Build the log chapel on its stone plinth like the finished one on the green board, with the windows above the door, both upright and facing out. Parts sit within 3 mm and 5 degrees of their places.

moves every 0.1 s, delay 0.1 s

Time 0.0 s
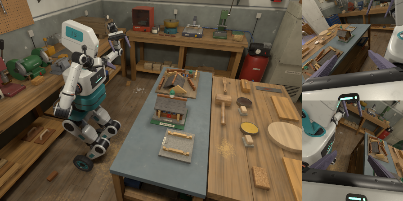C536 R423641536530561573595476481128e378662451 L439644633540550424409512460128e414679713

hold
R500498500 L500498500
R500494500e500494500 L500494500e500494500
R500489500e499488500 L500489500e501489500
R500483500e500483500 L500483500e500484500
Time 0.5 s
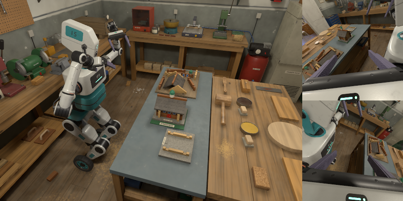C536 R423639536530561573595476481128e378661451 L439642633540550424409512460128e414678713

R500478500e502480501 L500478500e498478501
R500476500e502477501 L500476500e496475501
R500477500e501478501 L500477500e497477501
R500479500e501480500 L500479500e500479500
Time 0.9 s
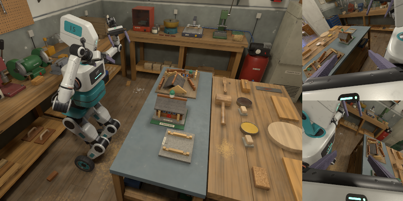C536 R423630536530561573595476481128e379652452 L439632633540551424409512460128e413668713

R500480500e500480500 L500480500e501481500
R500482500e499481499 L500482500e502482500
R500480500e500480500 L500480500e500480500
R500480500e500480500 L500480500e500480500
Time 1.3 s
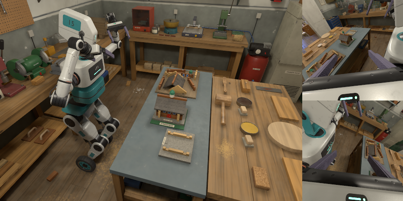C536 R423621536530561573595476481128e379643452 L439623633540550424409512460128e413659713

R500480500e500480500 L500480500e500480500
R500480500e500480500 L500480500e500480500
R500479500e500480500 L500479500e500480500
R500480500e499480500 L500480500e501480500
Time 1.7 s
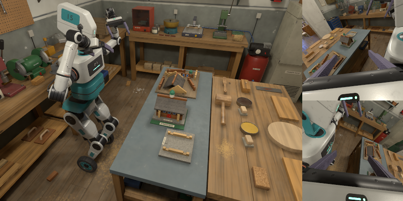C536 R423612536530561573595476481128e379634452 L439614633540550424409512460128e412650714

R500481500e499481500 L500481500e501481500
R500482500e499482500 L500482500e501483500
R500484500e500483499 L500483500e501484500
R500481500e500481500 L500481500e500481500
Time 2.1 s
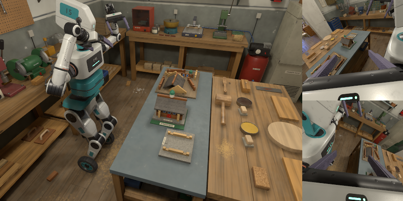C536 R423603536530561573595476481128e379625452 L439605633540550424409512460128e413642713

R500480500e500480500 L500481500e500481500
R500483500e499482499 L500483500e502484499
R500489500e497487498 L500489500e506490498
Re497494498
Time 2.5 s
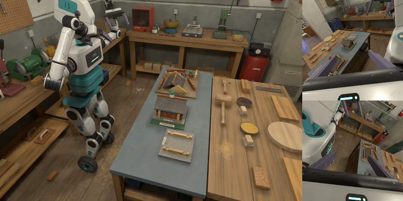C536 R423595536530561573595476481128e379617452 L439598633540550424409512460128e413634713

hold
hold
hold
hold
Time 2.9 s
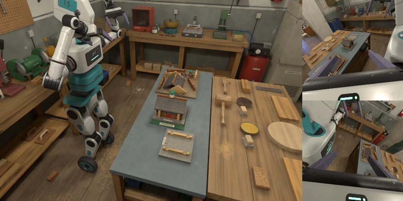C536 R423595536530561573595476481128e378616451 L439597633540550424409512460128e415633713

hold
B507500499
B521500497
L503500499 B533500495
B536500495
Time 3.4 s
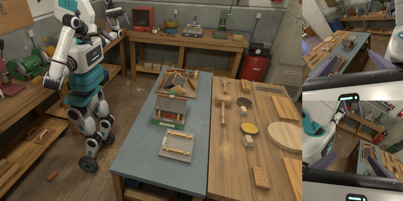C536 R425595535531561573595475481128e381616450 L441597632540550423409513460128e419633712

B527500496
B513500498
B511500500
B524500500
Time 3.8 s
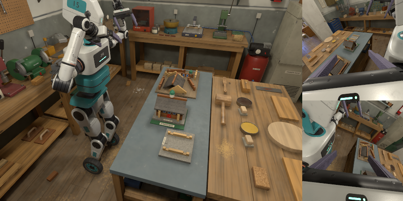C536 R438595531531561573595476480128e392616446 L455597627539551423408512462128e433633707

B540500500
B550500500
B552500500
B546500500
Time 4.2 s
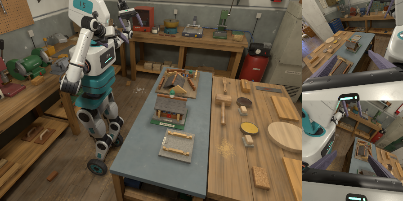C536 R455595525531561573595476479128e411616441 L472597622539551423408512461128e452633702

B534500500
B518500500
B505500503
B499500510
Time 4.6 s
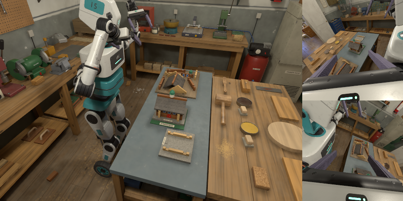C536 R468595522531561573595476480128e421616438 L485597618539551423408512462128e461633699

R498499501 B499500518
B502500527
B504500536
L500500501 B505500545
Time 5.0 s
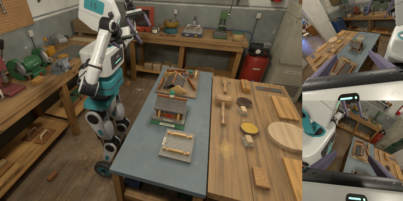C536 R469595525528561575596476484128e428616439 L482597622543550425411512457128e454633701

R500500501 B505500552
B506500559
B507500565
B507501569
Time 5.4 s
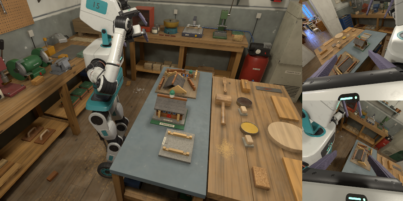C536 R478595535516561578597476500128e450616443 L475597633554550433418512443128e436633707

B507501573
B507500577
B507500579
R500500500 B507501580
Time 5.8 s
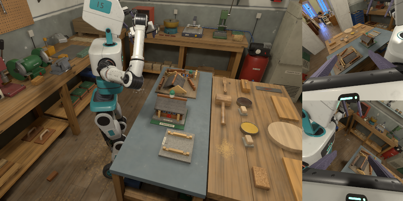C536 R487595552498561579595476521128e481616456 L462597647568550446433512427128e408633710

B508501580
B508501578
B507500576
B506500573
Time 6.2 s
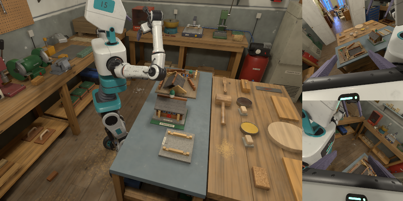C536 R493595573478561576587476544128e510616478 L446597659579550465453512412128e377633706

B506500569
B506501564
B506501557
B505500550
